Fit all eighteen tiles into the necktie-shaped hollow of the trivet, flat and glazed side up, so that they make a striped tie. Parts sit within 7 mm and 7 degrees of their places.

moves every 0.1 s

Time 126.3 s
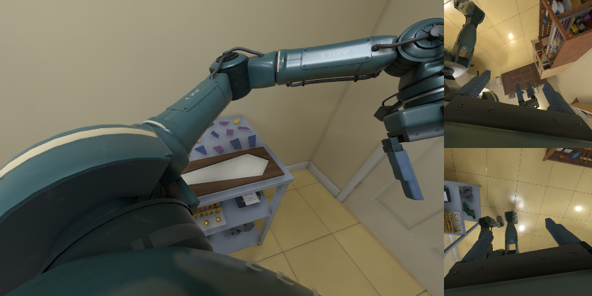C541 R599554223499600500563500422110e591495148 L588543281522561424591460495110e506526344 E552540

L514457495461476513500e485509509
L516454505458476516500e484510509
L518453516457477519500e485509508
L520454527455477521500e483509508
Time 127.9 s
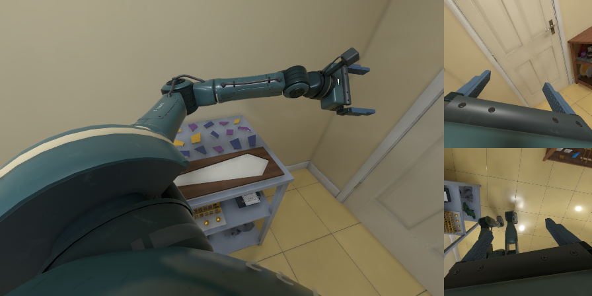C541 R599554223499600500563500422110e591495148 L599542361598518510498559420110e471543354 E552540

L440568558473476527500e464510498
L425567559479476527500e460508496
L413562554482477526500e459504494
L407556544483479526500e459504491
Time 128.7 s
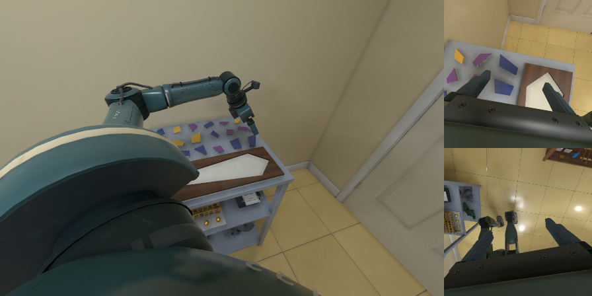C541 R599554223499600500563500422110e591495148 L531588395545585526530513406110e437545347 E552540

L426514499487488517500
L434508495488490516500
L442504492489491514500
L450500492491492512500
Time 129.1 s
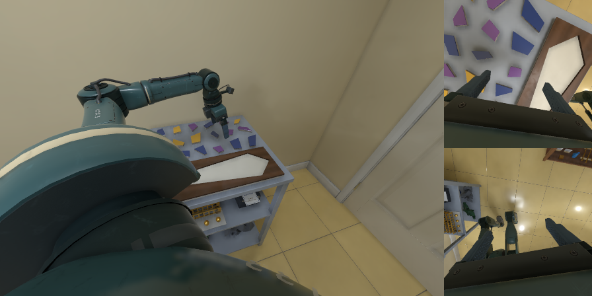C541 R599554223499600500563500422110e591495148 L499593393518597513545504411110e427541341 E552540

L459498492493494510500
L467498492494495508500
L475498493495496506500
L483498495496497504500
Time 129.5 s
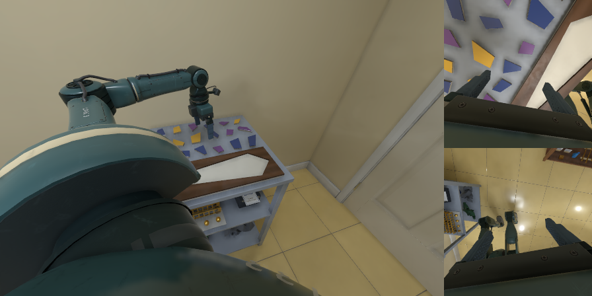C541 R599554223499600500563500422110e591495148 L481592389503600503554500416110e422538338 E552540

L490498497
hold
hold
hold
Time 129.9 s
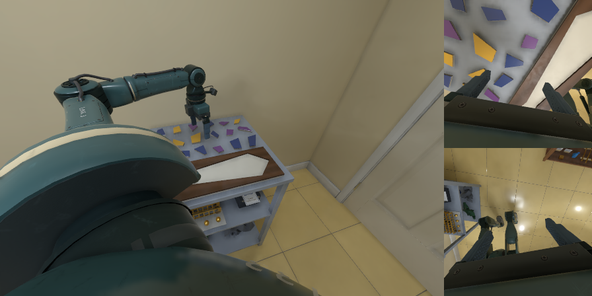C541 R599554223499600500563500422110e591495148 L478592388502600501555500416110e421538337 E552540

hold
L499520502500500500464
L499541504500499500500
L498552506
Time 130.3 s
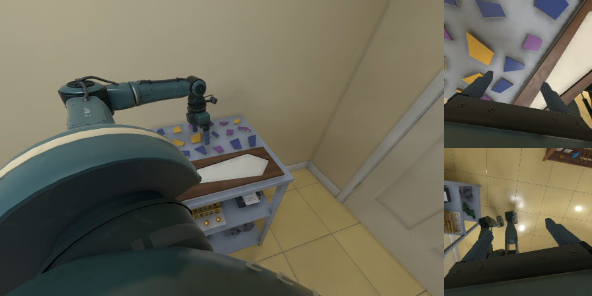C541 R599554223499600500563500422110e591495148 L478601389502600501555500416100e422538338 E552540

L497552507500498500500
L497538506
L498520504
L499507502
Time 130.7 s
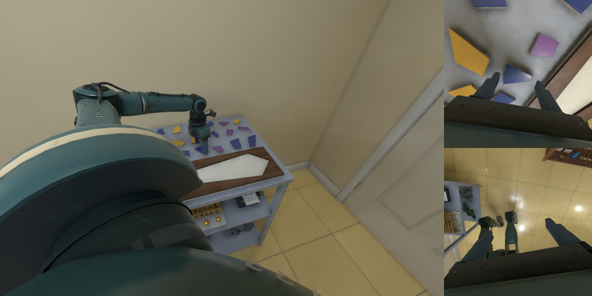C541 R597557221499600500561500421110e588497146 L478620392502600501555500417074e425544341 E552540

hold
hold
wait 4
L502504500
L503509500
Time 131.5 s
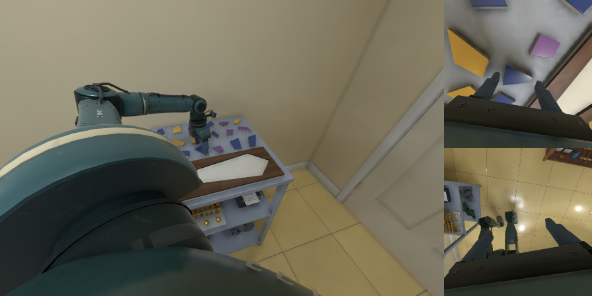C541 R599554223499600500563500422110e591495148 L478619392502600501556500417074e426542340 E552540

L502510500
L501508500
L500505500
hold
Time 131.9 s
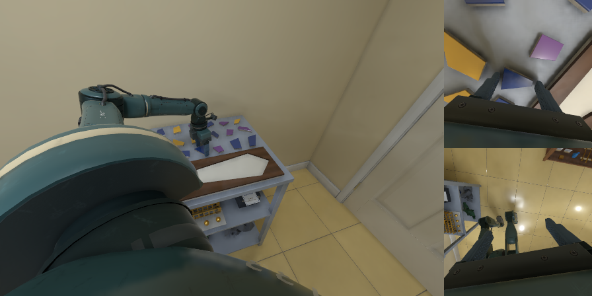C541 R599554223499600500563500422110e591495148 L478622392502600501557500418074e427543341 E552540

hold
L500500500500500500476
hold
hold
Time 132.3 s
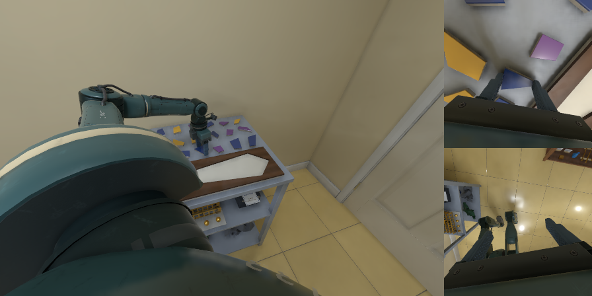C541 R599554223499600500563500422110e591495148 L478622392502600501557500418061e427543341 E552540

hold
hold
hold
L500494500
L500488499500499500500
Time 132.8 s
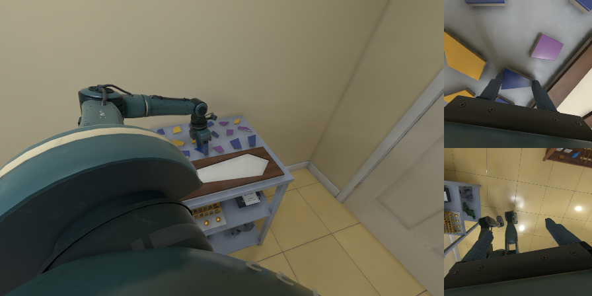C541 R599554223499600500563500422110e591495148 L478621392502600501556500417061e426543341 E552540

L497482494500495500500
L493480488500490500500
L486484478500481500500
L480491467500473500500
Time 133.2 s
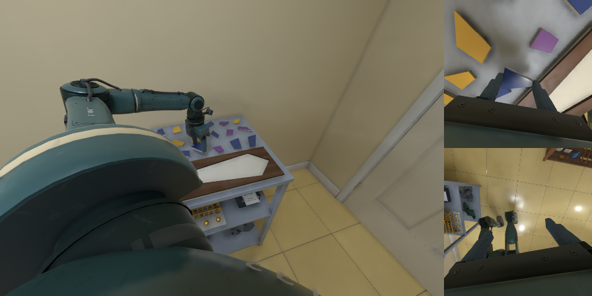C541 R599554223499600500563500422110e591495148 L475614386501600501570500428061e421537337 E552540

L474496458500466500500
L471499452499461499500
L470500451499459499500
L470500451499459500500
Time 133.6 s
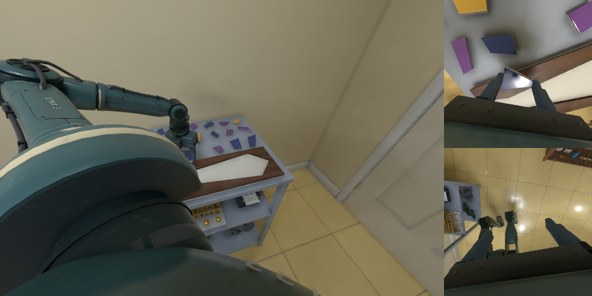C541 R599554223499600500563500422110e591495148 L462613366501600502597499477061e409524323 E552540

L473502456499463500500
L477505463499468499500
L484507474499477499500
L491507484499487500500
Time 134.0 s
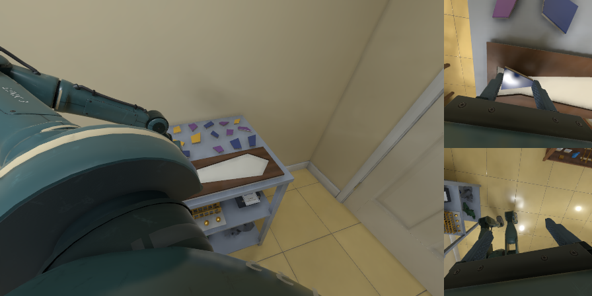C541 R599554223499600500563500422110e591495148 L452615350502600501597498525061e405515311 E552540

L496504493500494501500
L498501498
L500500500500500500500
hold
hold
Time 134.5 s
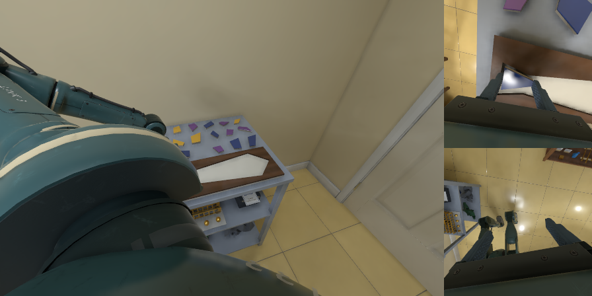C541 R599554223499600500563500422110e591495148 L451616348501600501595499530061e405514310 E552540

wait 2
L499499500
L496499499
L495499499
L498501499
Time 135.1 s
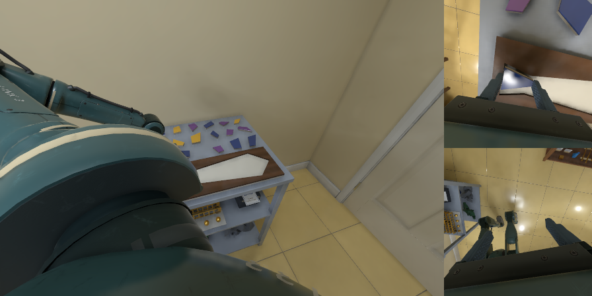C541 R599554223499600500563500422110e591495148 L450616347501600501595499530061e405513309 E552540

L500502500
L500504500
L499505500
L499505500
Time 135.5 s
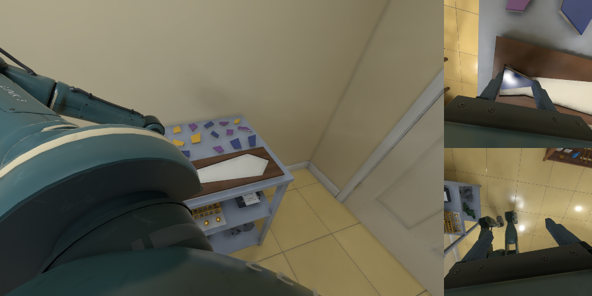C541 R599554223499600500563500422110e591495148 L450617347501600501595499530061e405514310 E552540

L500504500
L500503501
L499503501
L498503501
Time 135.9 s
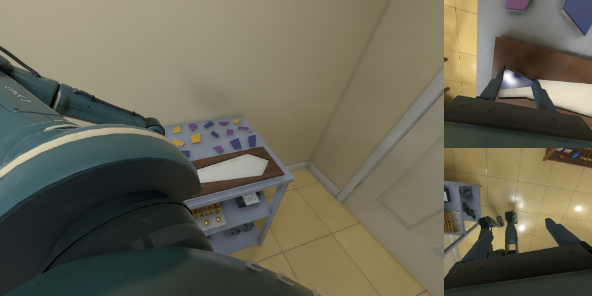C541 R599554223499600500563500422110e591495148 L450619348501600501595499530061e405514311 E552540

L499502501
hold
hold
L500500500500500500510
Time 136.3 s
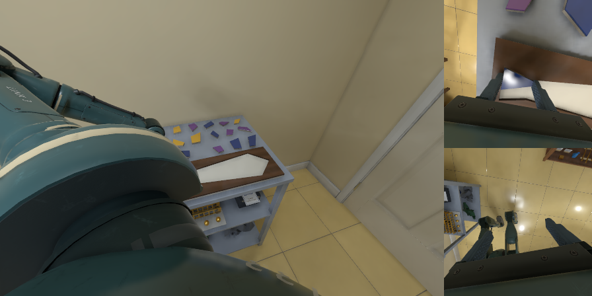C541 R599554223499600500563500422110e591495148 L449620348501600501595499530061e405515312 E552540

L500500500500500500508
hold
hold
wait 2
L500496500
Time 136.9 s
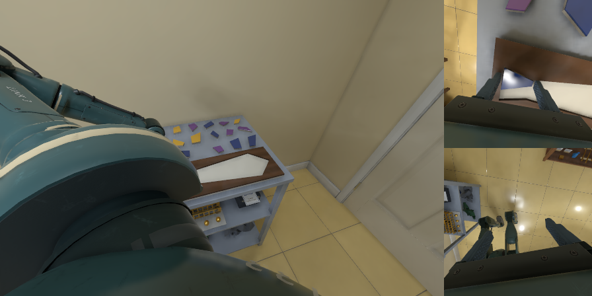C541 R599554223499600500563500422110e591495148 L449619348501600501595499530069e405515312 E552540

L500490501
L501486507
L501485515500498500505
L502489528500496500500
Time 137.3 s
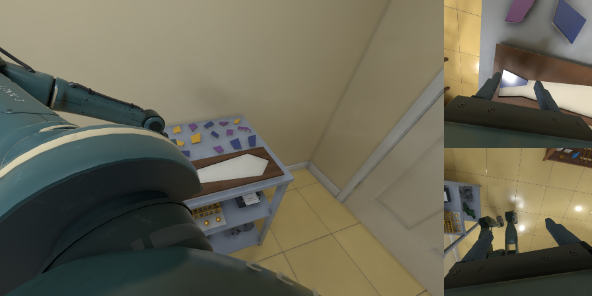C541 R599554223499600500563500422110e591495148 L450613353501600501595499532073e405513310 E552540

L503494541500494500500
L503498552500493500500
L503500559500492500500
L504501561500491500500
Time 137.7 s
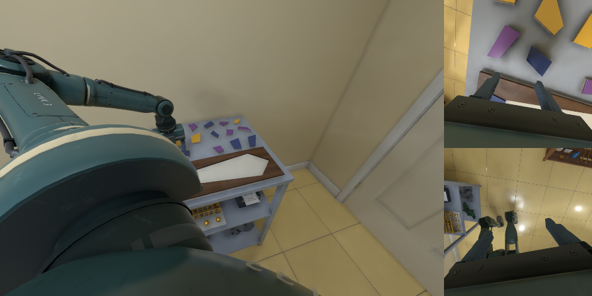C541 R599554223499600500563500422110e591495148 L451612376501600500591499543074e409521321 E552540

L504501561500491500500
L504500561500492501500
L504501561501492501500
L503504555501492500500
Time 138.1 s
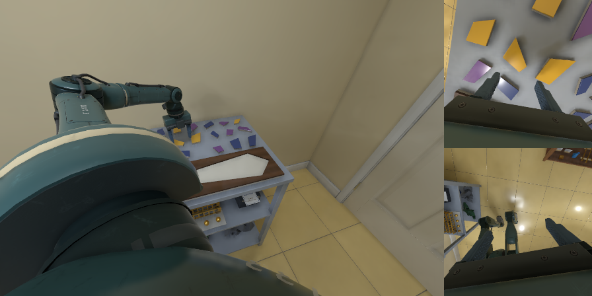C541 R599554223499600500563500422110e591495148 L453613403501600500584499554074e420536336 E552540

L502507547501493500500
L501509533501496501500
L501509519501498501500
L500505509
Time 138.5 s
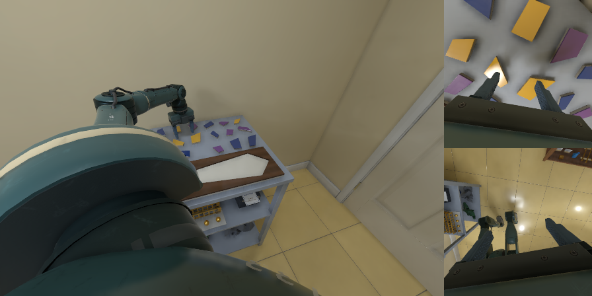C541 R597557221499600500561500421110e588497146 L455618416502600500582499557074e432549345 E552540

hold
hold
hold
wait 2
B503501500
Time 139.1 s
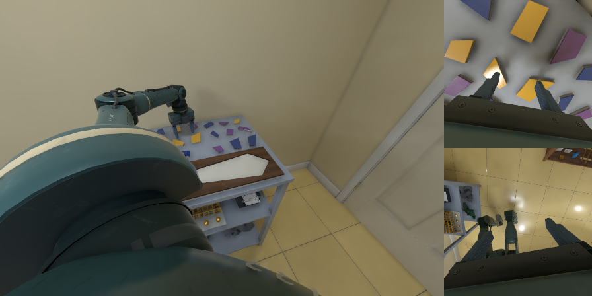C541 R599554223499600500563500422110e591495148 L453616416501600501581499559074e433547344 E552540

B514504499
B529509497
B541513495
B549516494
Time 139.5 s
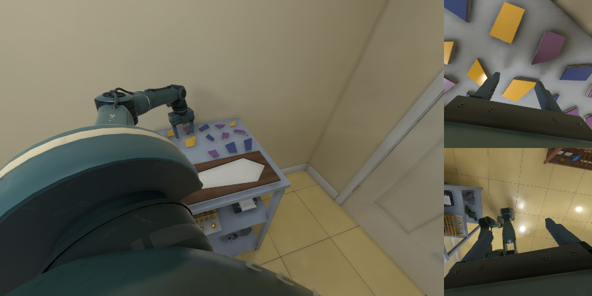C540 R597556223499600500562500421110e590497150 L453618417501600501582498558074e433549349 E552540

B552517494
B550516495
B543513496
L500499500500499500500 B532510496
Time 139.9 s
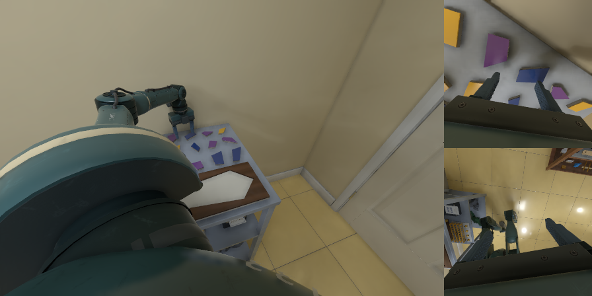C540 R598556222499600499562500422110e591496149 L454618416501600500582499558074e434549347 E552540

B518506498
hold
hold
hold
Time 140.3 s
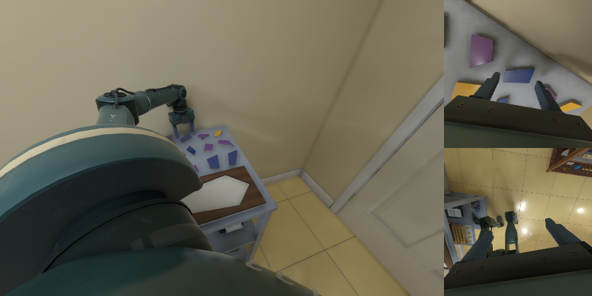C540 R596558222499600500562500422110e588498147 L451619416501600500581499559074e431551345 E552540

hold
hold
hold
L500504501500502500500
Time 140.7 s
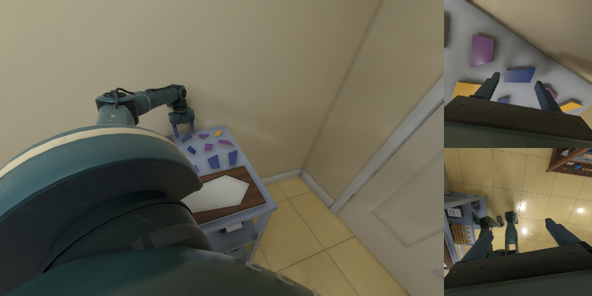C540 R597555223499600500562500422110e589496148 L452617417501600500581499559074e431548345 E552540

L501508502500505500500
L501510501500504500500
L500509500
L500508500
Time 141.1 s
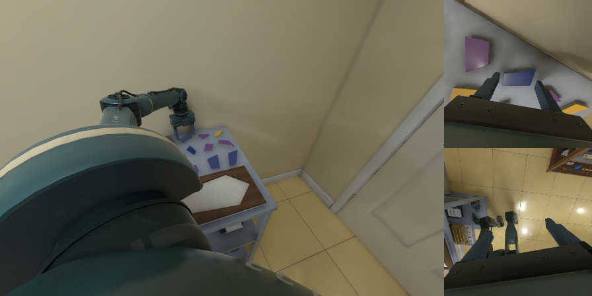C540 R596558222499600500562500422110e588498147 L452623417501600500584499555074e432552345 E552540

L500507500
L500504500
L500502500
hold
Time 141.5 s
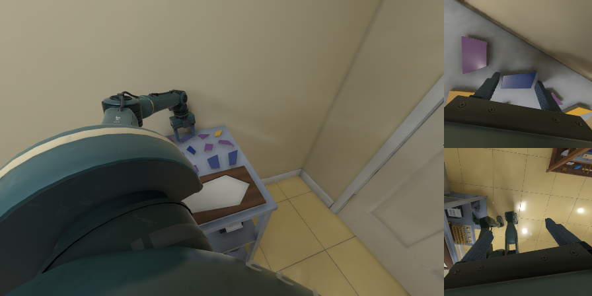C540 R596558222499600500562500422110e588498147 L452625417501600501584499555074e433553346 E552540

hold
L500500500500501500476
hold
L500500500500500500500
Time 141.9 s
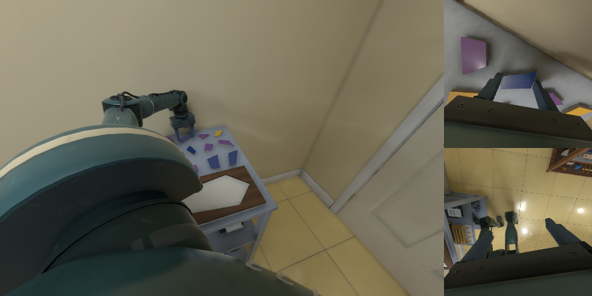C540 R596558222499600500562500422110e588498147 L452626417501600501584499554062e433553346 E552540

hold
hold
hold
L500494500
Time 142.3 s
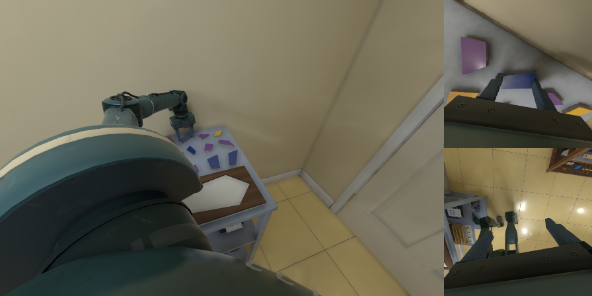C540 R596558222499600500562500422110e588498147 L452625417501600500584499554061e433553346 E552540

L500488499
L499481494
L496479486500501500500
L492484472500503500500
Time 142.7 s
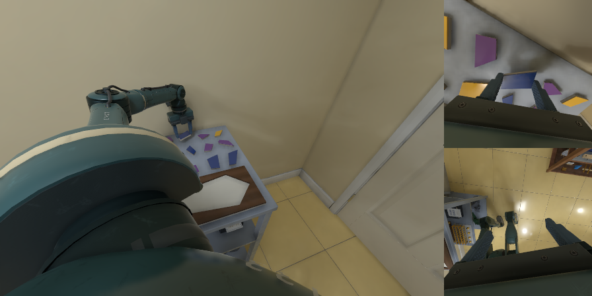C540 R596558222499600500562500422110e588498147 L451617412501600501585499553061e427548343 E552540

L489491459500504500500
L487496448500505500500
L486499441499505499500
L485500438499505499500e473463464
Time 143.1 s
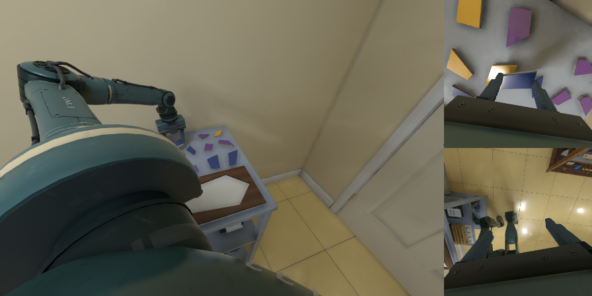C540 R596558222499600499562500422110e588498147 L445616389501600501588499547061e413531330 E552540

L484500438499506500500
L484500438499506500500
L485500439499505500500
L485500439499505500500
